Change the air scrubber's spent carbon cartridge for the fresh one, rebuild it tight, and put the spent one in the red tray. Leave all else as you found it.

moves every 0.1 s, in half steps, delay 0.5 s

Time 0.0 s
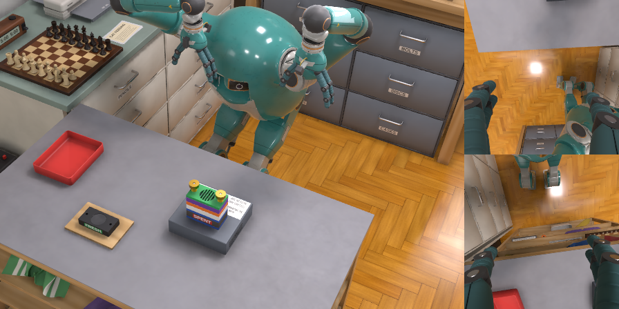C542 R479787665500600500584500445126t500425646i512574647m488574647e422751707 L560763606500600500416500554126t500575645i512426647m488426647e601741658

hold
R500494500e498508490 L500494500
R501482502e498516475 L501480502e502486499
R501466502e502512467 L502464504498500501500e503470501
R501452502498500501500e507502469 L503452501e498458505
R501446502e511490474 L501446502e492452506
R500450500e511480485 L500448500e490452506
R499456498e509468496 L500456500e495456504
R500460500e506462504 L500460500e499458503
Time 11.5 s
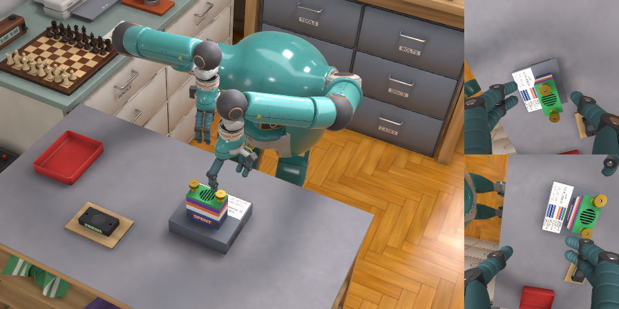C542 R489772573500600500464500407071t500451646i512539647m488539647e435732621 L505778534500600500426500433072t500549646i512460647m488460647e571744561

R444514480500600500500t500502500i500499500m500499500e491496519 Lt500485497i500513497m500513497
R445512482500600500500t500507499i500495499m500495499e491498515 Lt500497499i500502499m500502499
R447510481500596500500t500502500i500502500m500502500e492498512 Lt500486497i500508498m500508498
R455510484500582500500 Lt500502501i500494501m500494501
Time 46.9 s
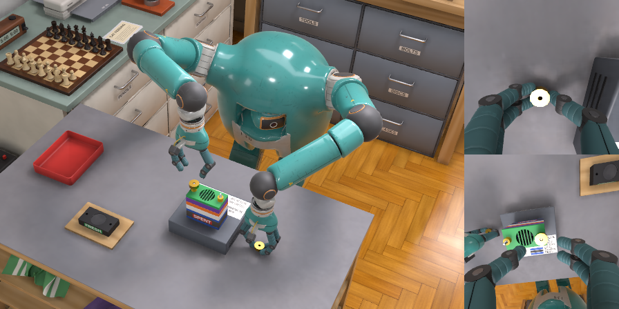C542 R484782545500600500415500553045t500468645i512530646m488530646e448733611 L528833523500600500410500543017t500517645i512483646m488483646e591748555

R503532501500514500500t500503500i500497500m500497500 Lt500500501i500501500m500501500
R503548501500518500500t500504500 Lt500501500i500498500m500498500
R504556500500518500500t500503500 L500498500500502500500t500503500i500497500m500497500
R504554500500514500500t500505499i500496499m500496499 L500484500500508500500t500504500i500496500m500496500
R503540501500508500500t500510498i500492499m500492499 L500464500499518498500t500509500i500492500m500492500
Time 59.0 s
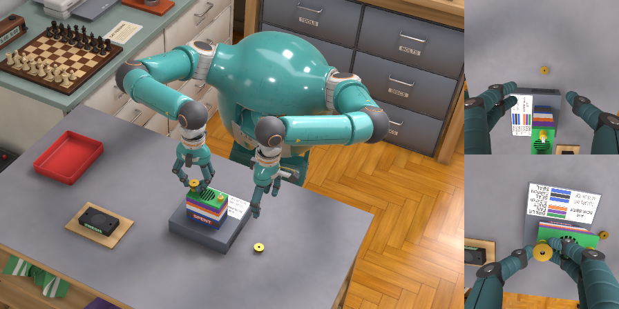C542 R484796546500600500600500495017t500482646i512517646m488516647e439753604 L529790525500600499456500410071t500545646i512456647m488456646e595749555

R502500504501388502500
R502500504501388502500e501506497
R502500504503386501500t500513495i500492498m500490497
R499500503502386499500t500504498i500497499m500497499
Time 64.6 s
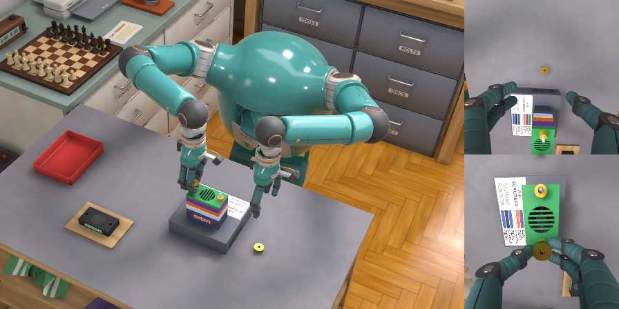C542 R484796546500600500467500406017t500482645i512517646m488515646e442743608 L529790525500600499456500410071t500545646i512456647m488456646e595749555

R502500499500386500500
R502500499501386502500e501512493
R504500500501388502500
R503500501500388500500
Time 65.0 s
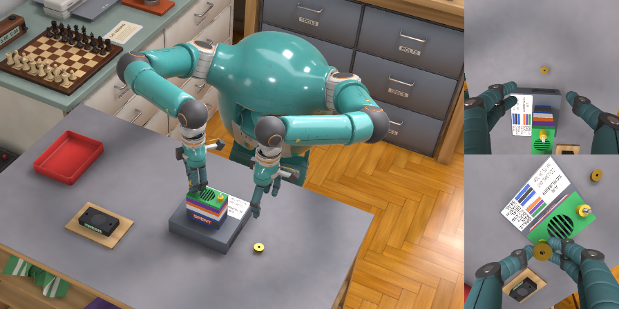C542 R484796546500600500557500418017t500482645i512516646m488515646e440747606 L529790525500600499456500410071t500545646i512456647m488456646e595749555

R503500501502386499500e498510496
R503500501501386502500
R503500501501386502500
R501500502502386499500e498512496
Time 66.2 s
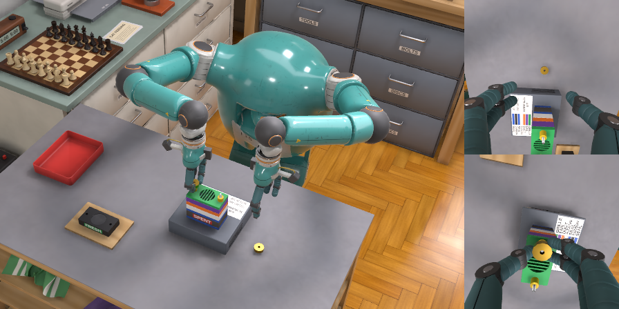C542 R485796546500600500503500600017t500482645i512516646m488515646e439756603 L529790525500600500456500410071t500545646i512456647m488456646e595749555

R500500500500500500500t500496500i500504500m500506500
Rt500496500i500504500m500506500
R500500500500510500500t500498500
R500500500500550500500e500488504
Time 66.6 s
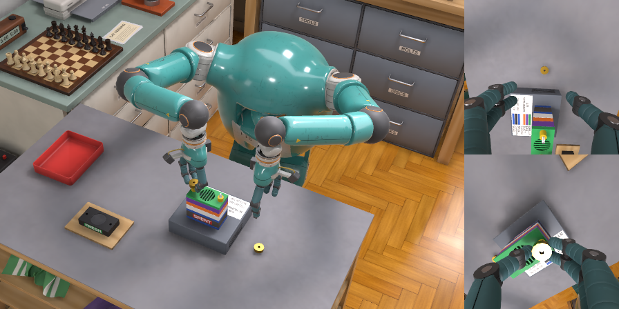C542 R485796546500600500447500585022t500479645i512518646m488517646e440758602 L529790525500600499456500410071t500545646i512456647m488456646e595749555

R500500500500592500500t500501500
R500500500500610500500
R500500500500614500500e502488504
R500500500500614500500
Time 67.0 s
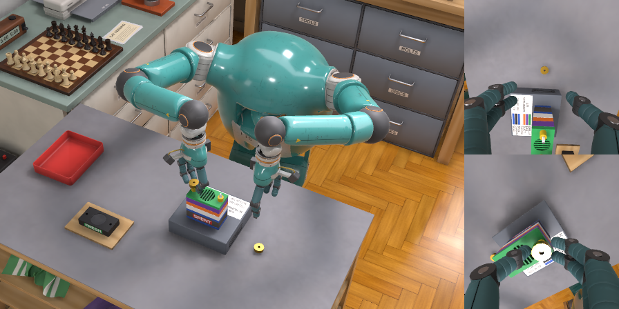C542 R485796546500600500447500585030t500475645i512522646m488522646e440758602 L529790525500600499456500410071t500545646i512456647m488456646e595749555

R500500500498612501500
R500500500498612501500e500484506
R500500500500614500500
R500500500499614498500
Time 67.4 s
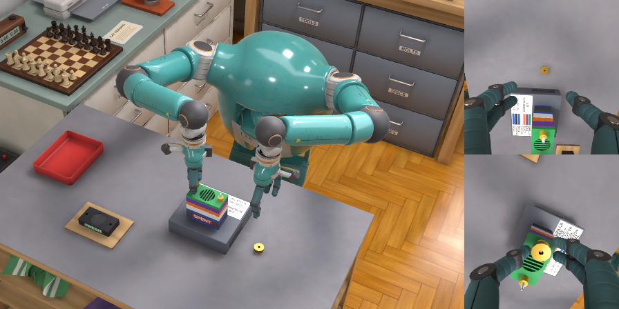C542 R485796546500600500510500599031t500476645i512523646m488524646e440756603 L529790525500600499456500410071t500545646i512456647m488456646e595749555

R500500500499612498500e502488504
R500498500500612500500
R500498500500614500500
R502500499500614500500e504484505
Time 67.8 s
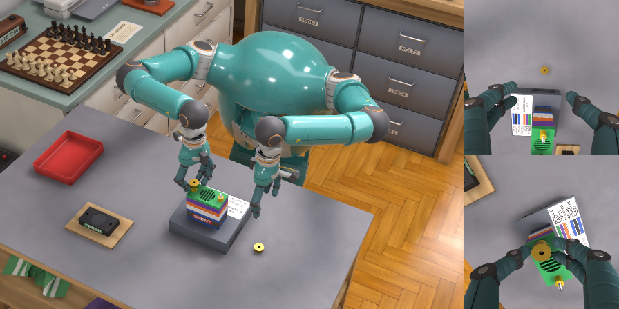C542 R484796546499600500581500559031t500476645i512523646m488524646e440753604 L529790525500600499456499410071t500545646i512456647m488456646e595749555

R500502500500612500500
R500500500500612500500
R500500500500612500500e505482507
R500500500500614500500
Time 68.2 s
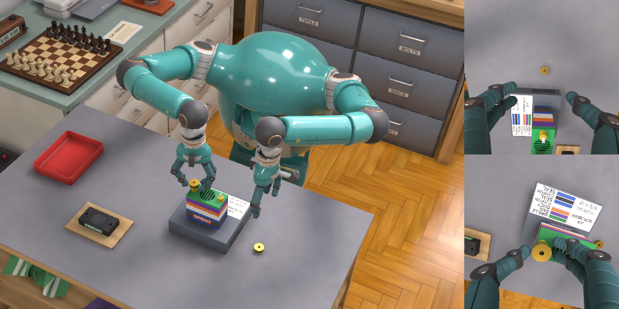C542 R485795546500600500595500470031t500476645i512523646m488524646e440750605 L529790525500600499456500410071t500545646i512456647m488456646e595749555

R500498500498614501500
R498500501498614501500e503484507
R500500500499612498500
R500500500499612498500e506480508
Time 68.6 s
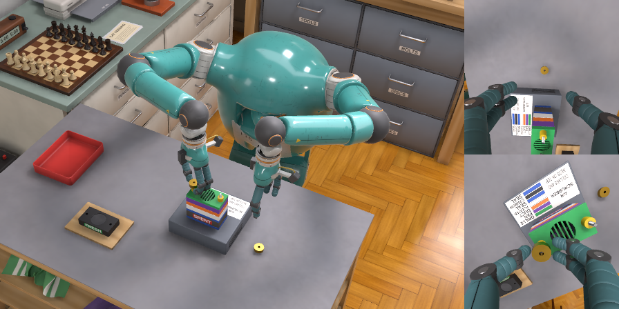C542 R485796546500600501542501409031t500476645i512523646m488524646e441747606 L529790525500600500456500410071t500545646i512456647m488456646e595749555

R500500500500612500500
R502498499500614500500
R502500499500614500500e511480506
R500500500500612500500
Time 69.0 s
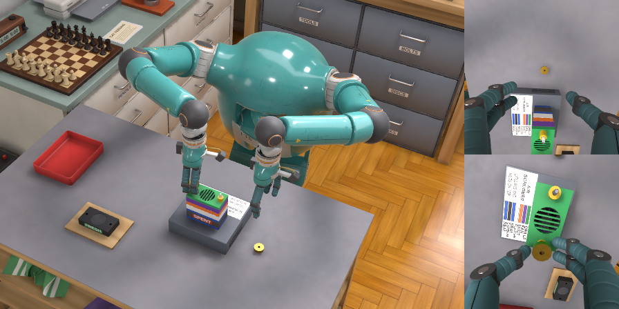C542 R484796546500600500470500405031t500476645i512523646m488524646e442744607 L529790525500600499456500410071t500545646i512456647m488456646e595749555

R500500500500612500500t500505500i500496500m500496500
R500500500500614500500t500508500i500493500m500492500e510480509
R500498500498602501500t500505499i500497500m500497500
R500500500498562501500t500501500i500497500m500498500
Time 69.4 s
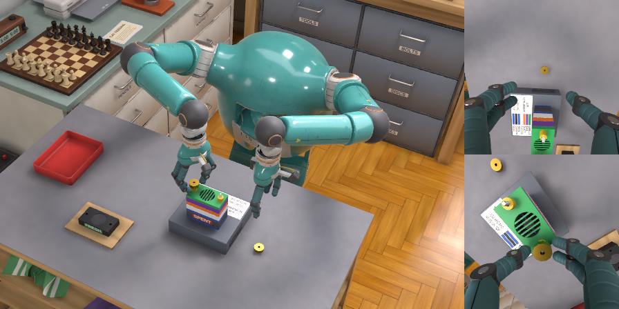C542 R485796546500600500409500459031t500476645i512523646m488524646e443741608 L529790525500600499456500410071t500545646i512456647m488456646e595749555

R498502501500510500500i500501500m500496501
R498500501500452500500i500499500
R498500501500408500500i500501500m500495500e491514495
R500500500500390500500t500505498i500497499m500498498
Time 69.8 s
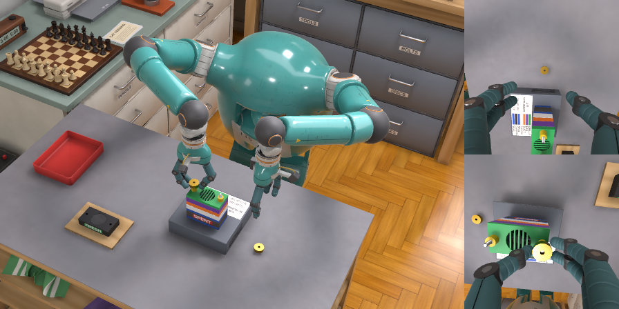C542 R485796546500600500408500539022t500480646i512519646m488519646e445736610 L529790525500600499456500410071t500545646i512456647m488456646e595749555

R499500498500388500500t500509497i500494498m500496498
R499500498500388500500t500510497i500493498m500495498e491518493
R499500498500388500500t500510496i500493498m500493497
R499498498501386502500t500512496i500493498m500492497
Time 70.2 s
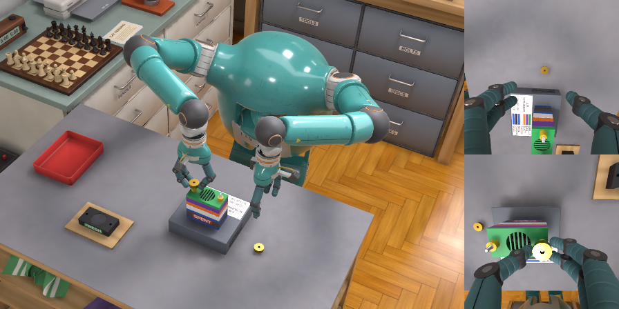C542 R485796546500600500405500532021t500480646i512519647m488516647e445736610 L529790525500600499456500410071t500545646i512456647m488456646e595749555

R499500498501386502500t500513495i500491497m500491496e497516493
R501500497500388500500t500515494i500490497m500490496
R501498497500388500500
R501498497500386500500e497514493
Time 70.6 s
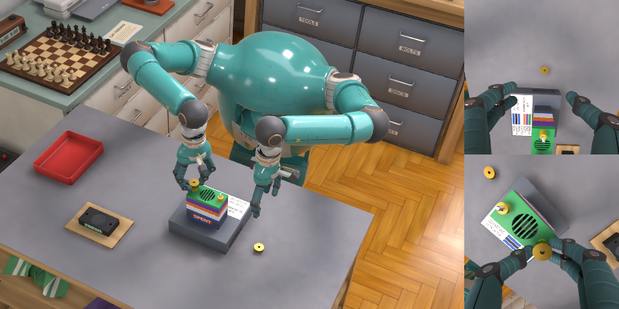C542 R485796546500600500418500443018t500482645i512518646m488516646e443741609 L529790525500600499456499410071t500545646i512456647m488456646e595749555

R504498498500386500500
R504498498500386500500e498512494
R504498498500386500500
R504498498500388500500
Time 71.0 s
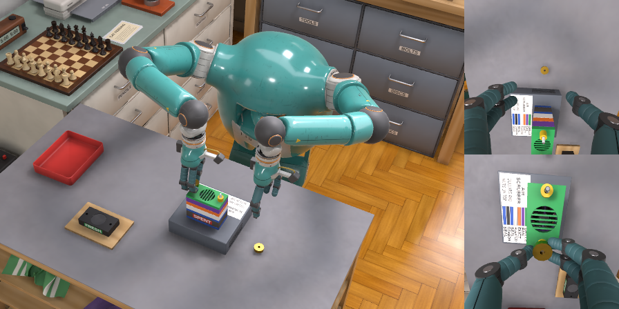C542 R484796546500600500487500401017t500482645i512517646m488515646e441745607 L529790525500600499456500410071t500545646i512456647m488456646e595749555

R504498500500388500500e500512494
R504498500500386500500
R503498501500386500500
R503498501503386501500e502510495
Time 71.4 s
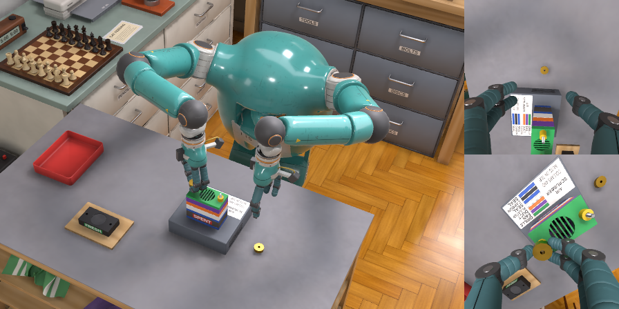C542 R484796546500600500557500418017t500482645i512517646m488515646e441747606 L529790525500600499456500410071t500545646i512456647m488456646e595749555

R503500503501386502500
R503498503500386500500
R503498503502386499500e499508498
R502498504500386500500
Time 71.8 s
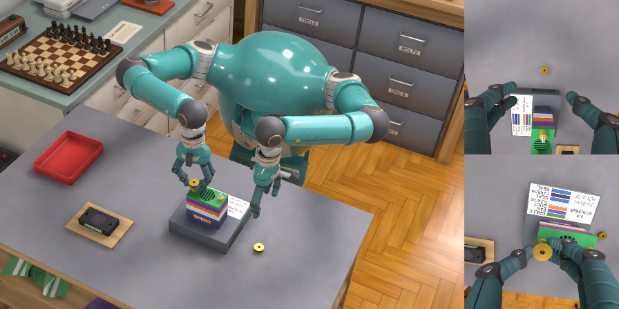C542 R484796546500600500599500487017t500482645i512517646m488515646e440750605 L529790525500600499456500410071t500545646i512456647m488456646e595749555

R502498504500386500500
R502498504501388502500
R501500502501388502500t500511496i500493498m500493498e499510498
R499500503500388500500t500503499i500498499m500498499
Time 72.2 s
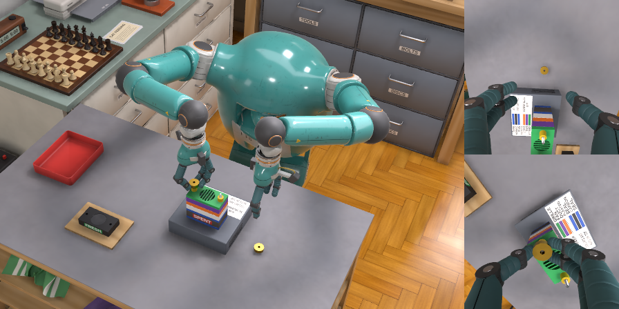C542 R484796546500600500576500565017t500482645i512517646m488515646e440753604 L529790525500600500456500410071t500545646i512456647m488456646e595749555

R499498503502396499500t500499500i500501500m500501500
R499500503500438500500t500498500i500502500m500502500
R498500501500478500500t500497500i500503500m500504500
Rt500497500i500504500m500504500
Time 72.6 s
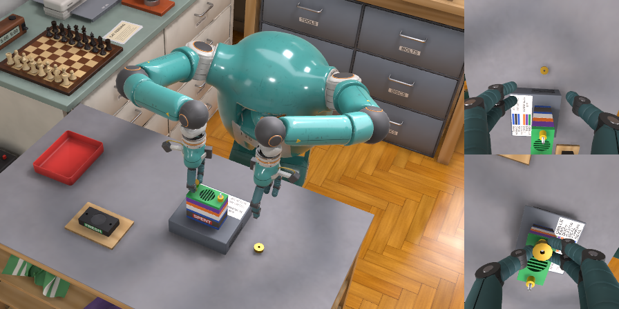C542 R485795546500600500504500600017t500482645i512517646m488515646e440756603 L529790525500600500456500410071t500545646i512456647m488456646e595749555

Rm500504500
Rm500503500
R502500499500528500500t500499500i500502500m500503500e502488504
R500500500500574500500
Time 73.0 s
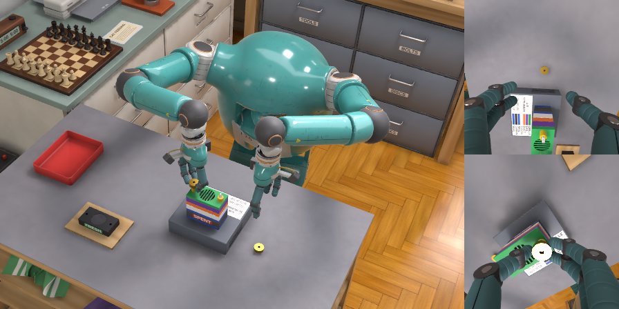C542 R485795546500600500447500585022t500479646i512518646m488517646e440758602 L529790525500600499456500410071t500545646i512456647m488456646e595749555

R500498500500604500500
R500498500500610500500
R500500500500612500500e502486504
R500502500500614500500
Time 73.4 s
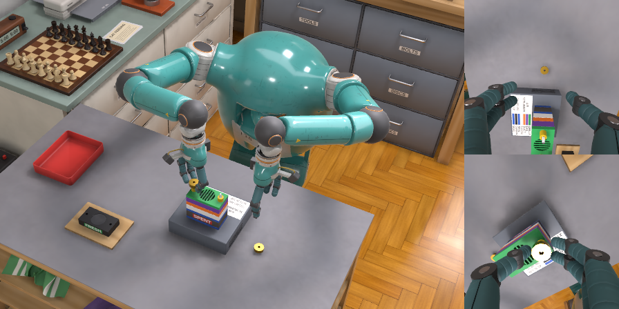C542 R485795546500600500454500589028t500476646i512522646m488522646e440757602 L529790525500600499456500410071t500545646i512456647m488456646e595749555

R500500500500612500500m500501500
R500500500500612500500e500486506
R500498500500614500500
R500500500500614500500
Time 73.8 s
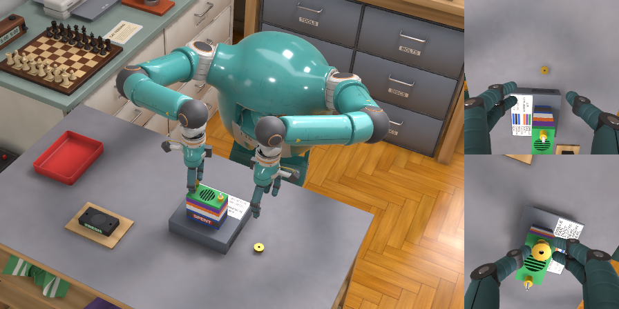C542 R485795546500600500520500598030t500476646i512523646m488523646e440756603 L529790525500600499456500410071t500545646i512456647m488456646e595749555

R500500500500612500500e502484506
R500500500500612500500
R500500500498612501500
R500500500500614500500e502486506
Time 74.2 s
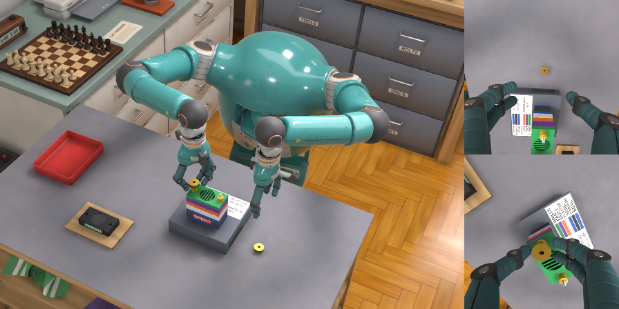C542 R484795546500600500586500550030t500476646i512523646m488523646e440753604 L529790525500600500456500410071t500545646i512456647m488456646e595749555

R500500500500614500500
R500500500500612500500
R500500500500612500500e505482507
R500500500498612501500
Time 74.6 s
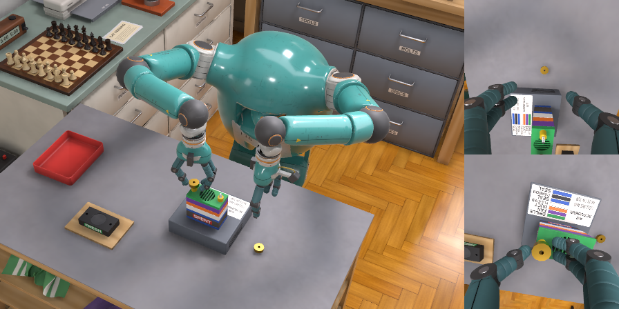C542 R485795546500600500592500460030t500476646i512523646m488524646e440750605 L529790525500600499456500410071t500545646i512456647m488456646e595749555

R500498500498614501500
R500500500499614498500e504486505
R500500500499612498500
R500500500500612500500e508480508
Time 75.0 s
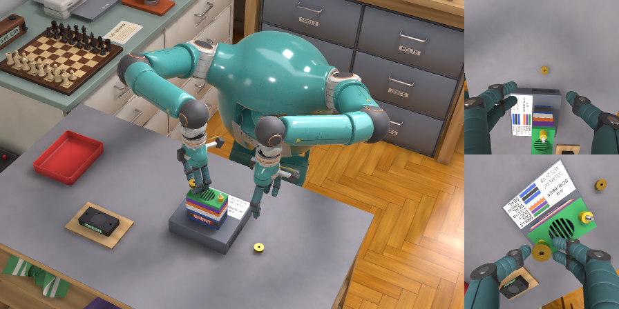C542 R485795546500600501542501409030t500476646i512523646m488524646e441748606 L529790525500600499456500410071t500545646i512456647m488456646e595749555

R500500500500614500500
R502500499500612500500
R501500502500612500500e509480507
R500500500498612501500t500501500
